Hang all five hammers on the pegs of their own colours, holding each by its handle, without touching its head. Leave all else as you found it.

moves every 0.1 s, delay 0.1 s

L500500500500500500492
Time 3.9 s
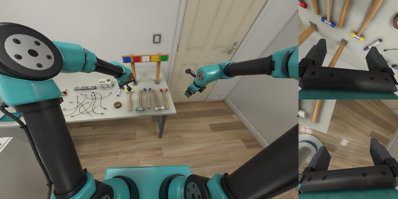C548 R576618378502591541575471560094 L465627402521590539407531478094

R506499501500501500500 L503505497500501502500
R514497503501503500500 L507512493500502504473
R522496504502505499500 L513521488499503507500
R529495505502506499500 L519531482499505511500
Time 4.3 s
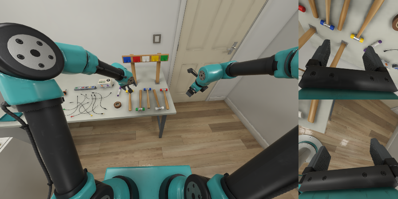C548 R580617379503591542577471557094 L467630400518591538406527480073

R529495506502506499500 L523536478499507512485
R520497504501504499500 L522535478500507511500
R513498502501503500500 L521535480501506510500
R507499501 L520533482503506509500
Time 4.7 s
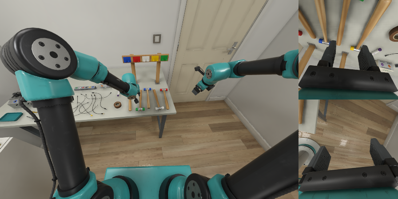C548 R591615380508590544581469550094 L478647390503593537401508490054

L518532484503506507500
L512527492502504504500
R500500500 L506519500501502502500
L502510502
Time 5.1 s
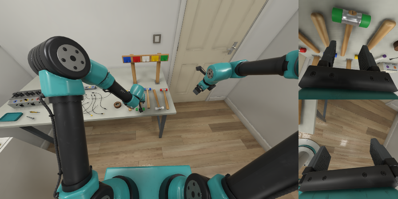C548 R592615381508589544581468550094 L484658386499592539400500496054

L500503501
L500500501
hold
L500500500500501500480
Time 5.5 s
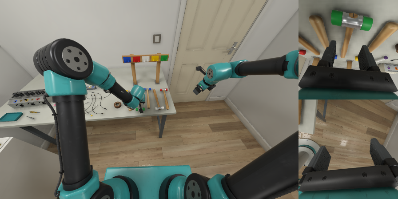C548 R592615381508589544581468550094 L484660387499592539400500496054

L501506503
L502513508500500500500
L501519512500499500500
L500521513
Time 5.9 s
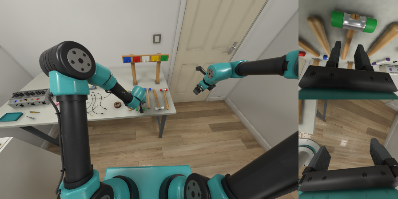C548 R592615381508589544581468550094 L484665390499592539400500497034

L500518511
L500513508
L499507504
L499502502
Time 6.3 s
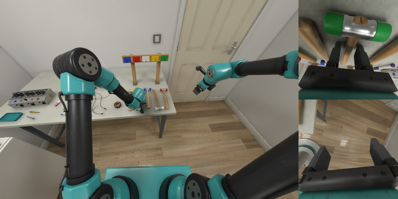C548 R592615381508589544581468550094 L484671393499592539400500497034

hold
hold
L500500500501500500467
hold
L500500500500500500500
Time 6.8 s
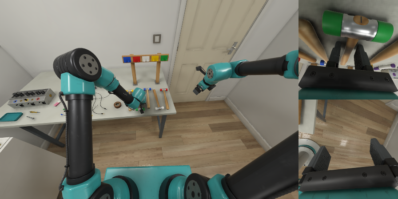C548 R592615381508589544581468550094 L484671393499592540400500496033

hold
hold
hold
L501499500
L502492501500498499500
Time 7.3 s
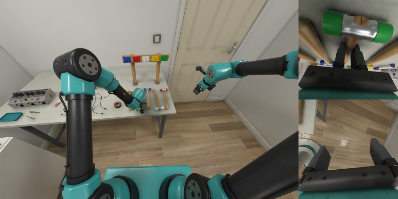C548 R592615381508589544581468550094 L484671393499592540400500496017

L503482503501496497500
L509471508502488491500
L517464514504478484500
L524463519505471479500
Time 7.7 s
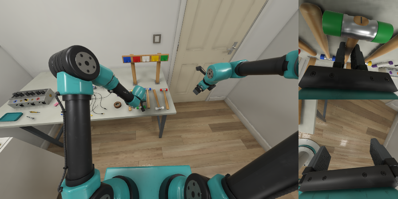C548 R592615381508589544581468550094 L486664395501591541401507487017

L525466522505467476500
L527470524504466475500
L527471525504466475500
L527474524504467475500
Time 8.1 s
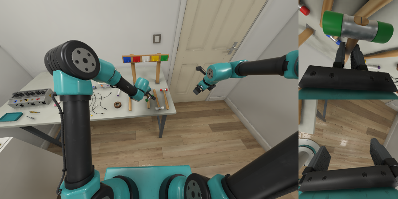C548 R592615381508589544581468550094 L498647406510585551431543441017

L527475525504466475500
L527477525504467474500
L526477524504467474500
L526476524505467473500
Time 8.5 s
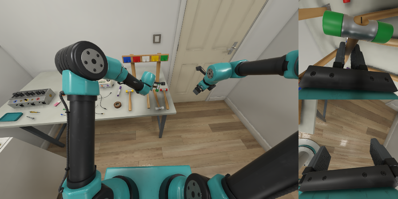C548 R592615381508589544581468550094 L509638415512579561481562424017

L526477524506468473500
L524477524506469473500
L525477524507469472500
L524478523508470471500
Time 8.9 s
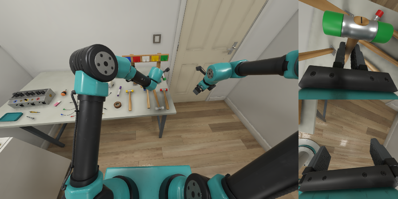C548 R592615381508589544581468550094 L521627427509568573550560438017

L523479523508470470500
L522481522509471470500
L522483521509472471500
L519486520509475473500
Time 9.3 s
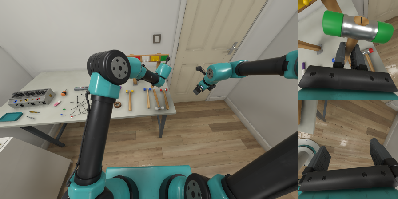C548 R592615381508589544581468550094 L530619436503557582588537472017

L516489517508479476500
L510493515507485483500
L506496512504491490500
L502499507502496495500
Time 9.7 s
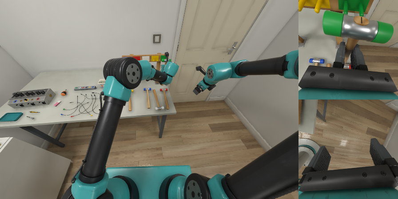C548 R592615381508589544581468550094 L537614444494548588600504504017

hold
hold
L499500509
L499501517501499500500
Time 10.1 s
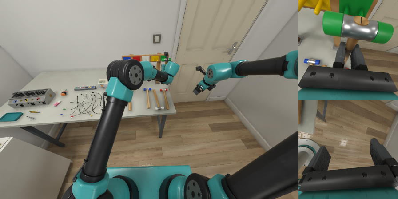C548 R592615381508589544581468550094 L538614446493546588600500508017

L499502521
L500500521
L499500518
L499500515
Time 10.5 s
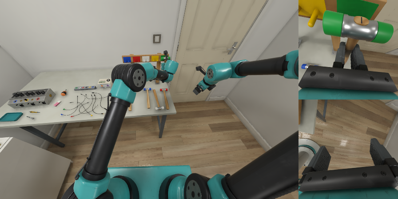C548 R592615381508589544581468550094 L537614454492546588600500509017

L499502512
L499503510
L500504506
L500504503
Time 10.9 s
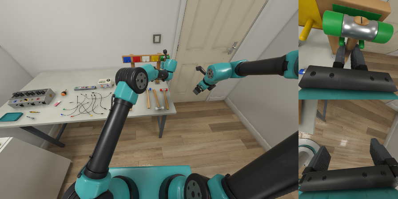C548 R592615381508589544581468550094 L537616460492546589600500509017

L500502501
hold
hold
L500500500500500500517
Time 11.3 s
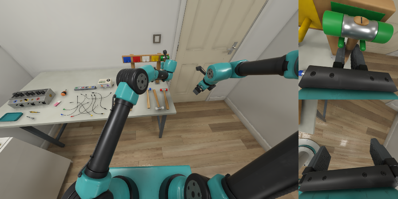C548 R592615381508589544581468550094 L537616461492546589600500509017

hold
hold
hold
hold
